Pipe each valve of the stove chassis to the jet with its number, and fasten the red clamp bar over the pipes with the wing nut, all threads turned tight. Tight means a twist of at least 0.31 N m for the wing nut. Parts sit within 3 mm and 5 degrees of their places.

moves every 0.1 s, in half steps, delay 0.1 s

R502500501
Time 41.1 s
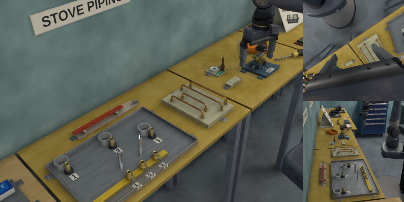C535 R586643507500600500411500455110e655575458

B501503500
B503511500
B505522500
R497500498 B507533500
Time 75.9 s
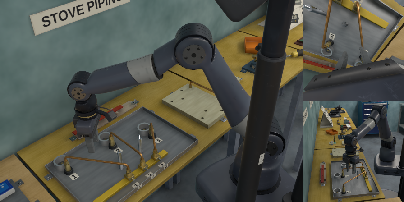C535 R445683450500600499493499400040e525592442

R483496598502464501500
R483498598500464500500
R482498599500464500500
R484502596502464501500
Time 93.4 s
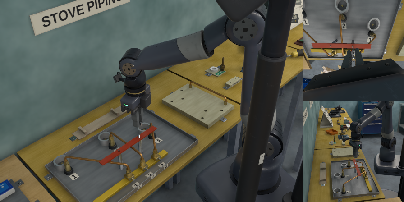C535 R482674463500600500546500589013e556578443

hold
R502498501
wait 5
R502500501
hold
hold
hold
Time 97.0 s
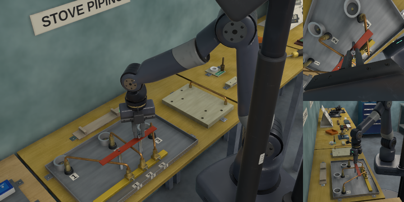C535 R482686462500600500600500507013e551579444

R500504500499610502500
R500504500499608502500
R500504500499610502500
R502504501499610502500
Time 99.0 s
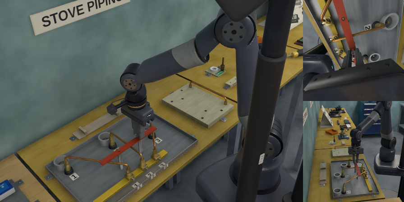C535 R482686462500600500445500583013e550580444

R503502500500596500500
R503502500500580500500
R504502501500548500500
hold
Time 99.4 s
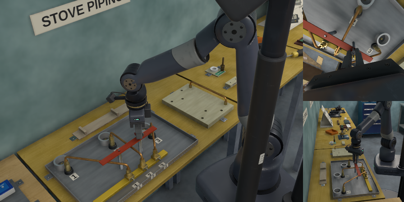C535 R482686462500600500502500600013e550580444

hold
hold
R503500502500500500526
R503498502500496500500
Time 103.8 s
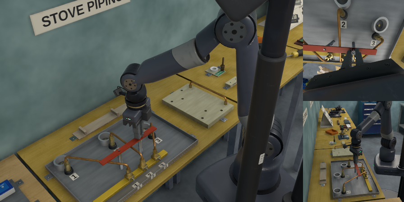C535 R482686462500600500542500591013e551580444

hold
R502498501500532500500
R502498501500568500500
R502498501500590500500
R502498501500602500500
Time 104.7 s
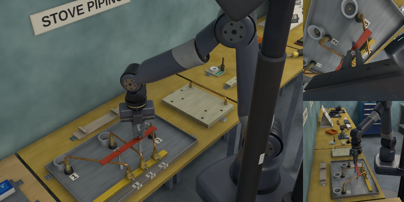C535 R482686462500600500599500489013e550580444

R500498500499610502500
R500498500499610502500
R500498500499610502500
R499498502499608502500
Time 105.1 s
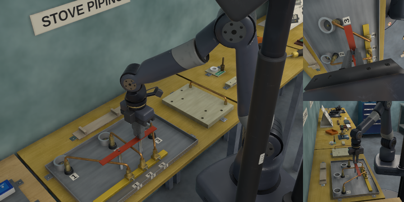C535 R482686462500600500567500426013e550580444

R499498502499608502500
R499498502499610502500
R499498502499610502500
R499498502500610503500
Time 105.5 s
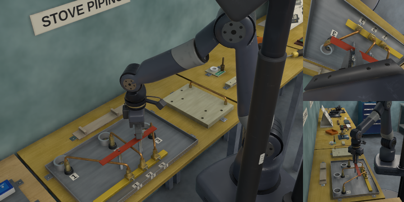C535 R482686462501600500482500402013e550580444

R499498502500610503500
R500498503500608503500
R500498503500610503500
R500498503500610503500
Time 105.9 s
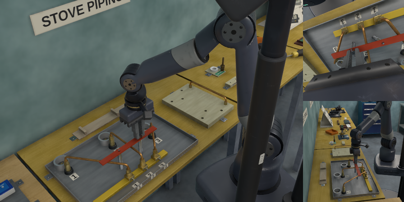C535 R482687462501600500415501447013e550580444

R500498503499610502500
R500498503499610502500
R500498503500610503500
R500498503502610501500
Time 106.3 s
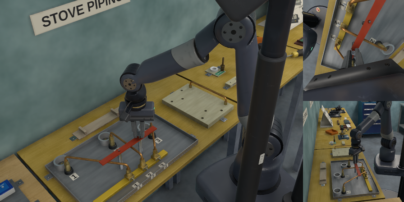C535 R482687462500600500404501527013e550580444

R500498503502610501500
R500498503500610503500
R502498501500610503500
R502498501502608501500
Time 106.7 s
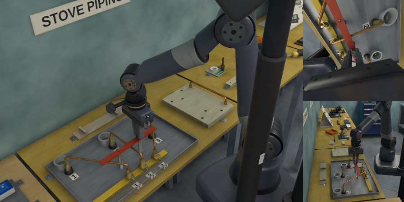C535 R482687462500600500454500589013e550580444

R502498501500596500500
R502498501500578500500
R502498501502546501500
hold
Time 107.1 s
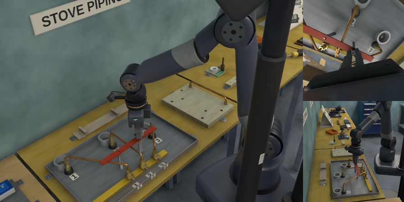C535 R482687462500600500509500600013e550580444

hold
hold
R502498501500500500527
hold
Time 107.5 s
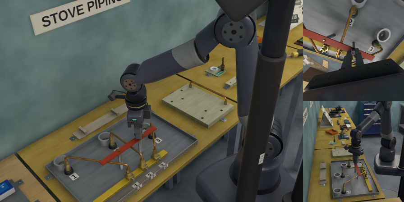C535 R482687462500600500510500600013e550580444

hold
R504500501
hold
hold
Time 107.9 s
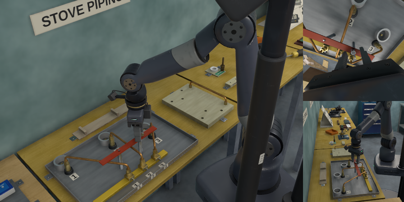C535 R482687462500600500510500600040e550580444

R502498501500482500500
R502498501500452500500
R502500501500424500500
R502500501500404500500
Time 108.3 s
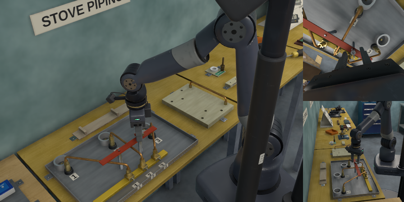C535 R482687463500600500477500597040e550580444

R502500501500394500500
R503498500500390500500
R503498500500392500500
R500498500502392501500
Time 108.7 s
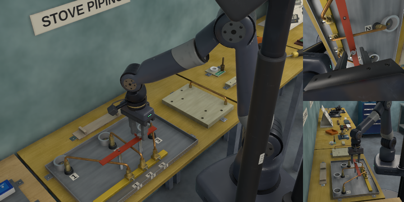C535 R482687462500600500413500550040e550580444

R500500500500392500500
R502500501500390500500
R502498501500390500500
R503498500500390500500
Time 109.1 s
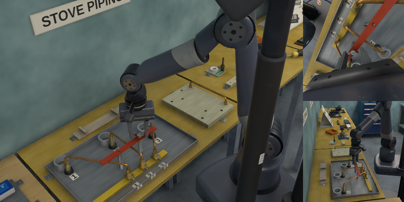C535 R482687463500600500405500470040e550580444

R503498500500392500500
R502500501500392500500
R502500501503390500500
R502498501503390500500
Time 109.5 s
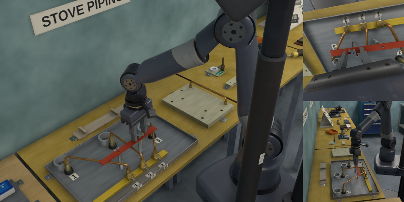C535 R482687463500600500457500410040e550580444

R503498500500390500500
R503498500500392500500
R503500500500390500500
R500500500500390500500
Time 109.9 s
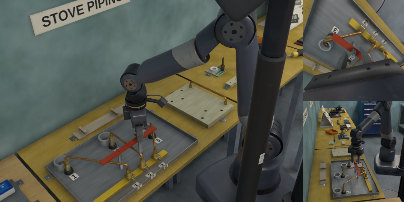C535 R482687462500600500537500407040e551580444

R502500501501390498500
R502498501501390498500
R503498500500390500500
R503498500500392500500
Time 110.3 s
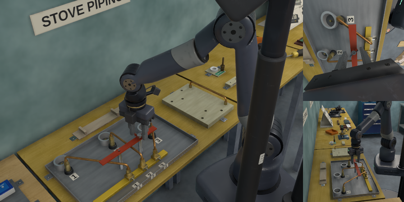C535 R482687462500600500589500455040e550580444

R502498501500390500500
R502500501500390500500
R503500500500392500500
R503498500502392501500
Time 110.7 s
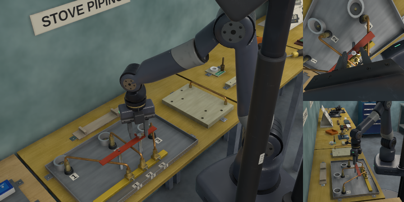C535 R482687462500600500590500544040e550580444

R502498501502396501500
R502500501500410500500
R502500501500438500500
R502498501500472500500
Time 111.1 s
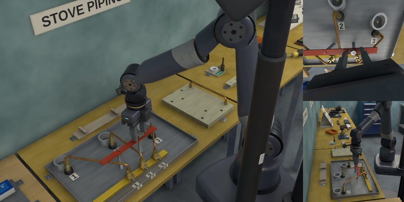C535 R482687462500600500544500590040e550580444

hold
hold
R503500500500502500460
hold
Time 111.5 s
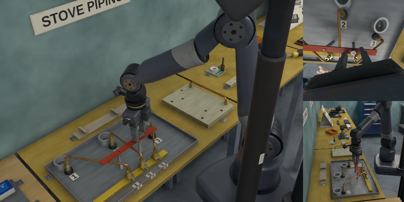C535 R482687462500600500541500591035e550580444

hold
hold
hold
hold
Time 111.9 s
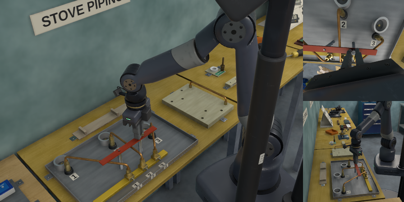C535 R482687462500600500542500591013e550580444

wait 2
R502498501500532500500
R502498501500566500500
R502498501499588502500
R502498501499602502500
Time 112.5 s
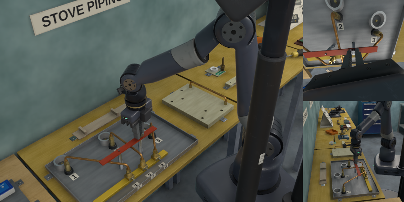C535 R482687462500600500569500573013e550580444

R502498501499608502500
R502498501499608502500
R502498501499608502500
R500498500499610502500
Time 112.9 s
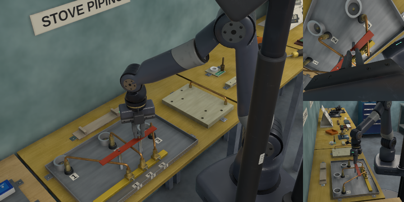C535 R482687462500600500600500501013e550580444

R500498500499610502500
R500498500499610502500
R500498500499610502500
R500498500499610502500
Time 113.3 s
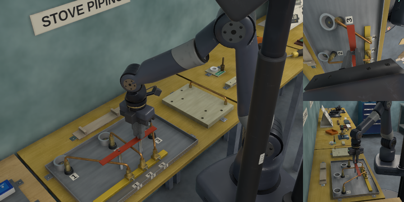C535 R482687462500600500575500434013e550580444

R500498500499610502500
R499498502500610503500
R499498502500608503500
R499498502499608502500
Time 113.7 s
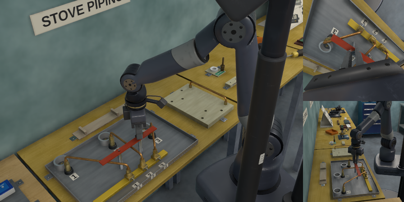C535 R482687462500600500502500400013e550580444

R499498502499610502500
R499498502499610502500
R500498503500610503500
R500498503500610503500
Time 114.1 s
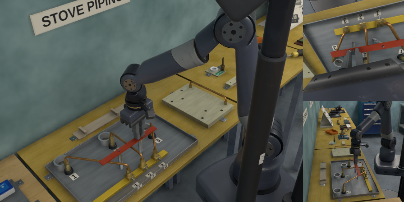C535 R482687462500600500422500438013e550580444

R500498503499610502500
R500498503499610502500
R500498503499610502500
R500498503502610501500
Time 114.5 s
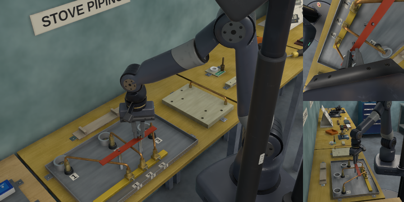C535 R482687462500600500401500516013e550580444

R500498503502610501500
R500498503499610502500
R502498501499610502500
R502498501502608501500
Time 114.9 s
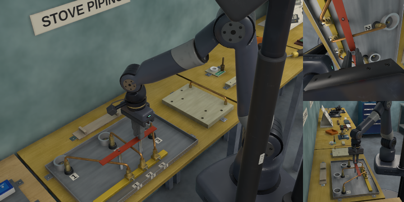C535 R482687462500600499445501584013e550580444

R502498501502594501500
R502498501500576500500
R502498501500546500500
R502498501502516501500
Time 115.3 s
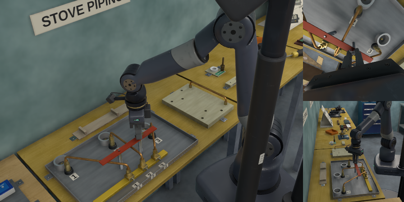C535 R482687462500600500506500600013e550580444

hold
hold
R502498501500500500527
hold
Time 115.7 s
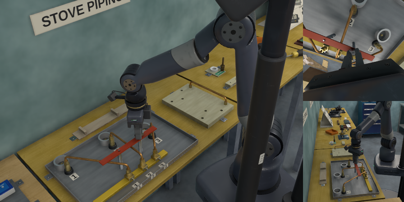C535 R482687462500600500509500600016e550580444

hold
R504500501
hold
hold
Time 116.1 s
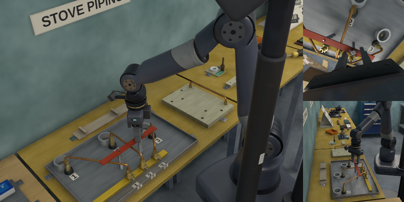C535 R482687462500600500509500600040e550580444

R502498501502494501500
R502498501502468501500
R503498500500436500500
R502500501500412500500
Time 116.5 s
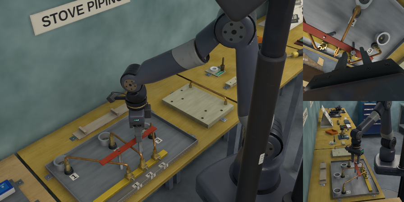C535 R482687462500600500485500599040e550580444

R502500501500398500500
R502500501500394500500
R500498500500392500500
R502498501500390500500
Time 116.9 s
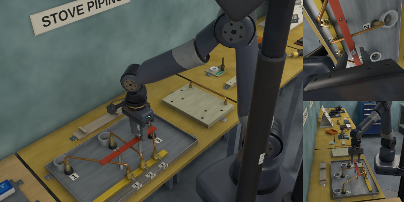C535 R482687463500600500425500567040e550580444

R503498500501390498500
R503500500501390498500
R502500501500392500500
R502498501500392500500
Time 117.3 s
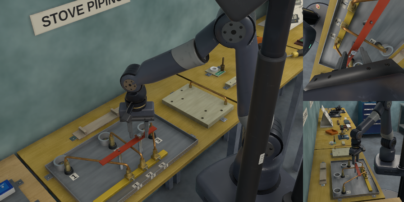C535 R482687463500600500402500480040e550580444

R503498500500392500500
R501500498500390500500
R502500501500390500500
R502498501500390500500
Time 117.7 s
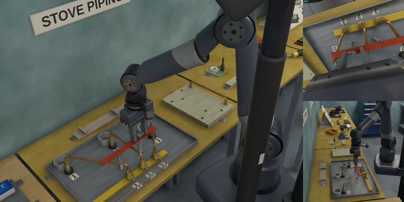C535 R482687462500600500449500414040e550580444

R502498501501392498500
R502498501503392500500
R503500500500392500500
R503498500500390500500
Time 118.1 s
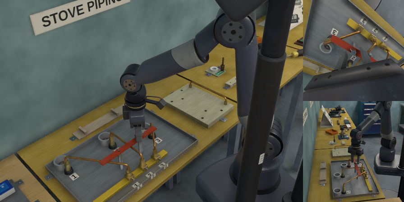C535 R482687462500600500527500404040e550580444

R502498501500390500500
R502500501500392500500
R503500500500390500500
R503498500500390500500
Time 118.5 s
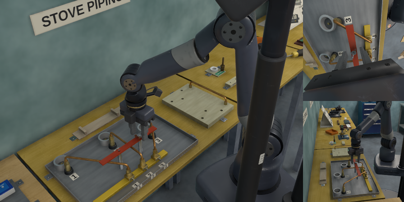C535 R482687462500600500589500455040e550580444

R502498501502390501500
R502500501502390501500
R503500500501392498500
R502498501501390498500
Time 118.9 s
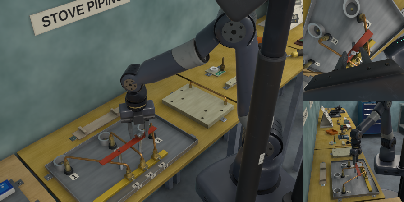C535 R482687462500600500597500526040e550580444

R502498501500392500500
R503498500500406500500
R503500500500422500500
R502500501500454500500
